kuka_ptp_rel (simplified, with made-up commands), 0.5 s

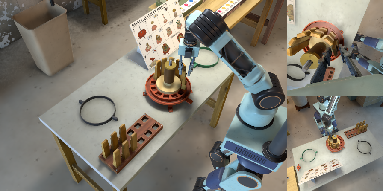R joints -28 43 -67 120 53 54 3, 409 -166 186, 1 1 -100, -95 -32 -2, 30. Torso joints 408. Base. Camera 77 817 1176, 33 -56 -76, -87 -50 -1

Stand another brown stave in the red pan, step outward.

PTP_REL {A1 -1.21, A2 -1.18, A3 -1.73, A4 -0.48, A5 -1.88, A6 1.31, A7 1.36}
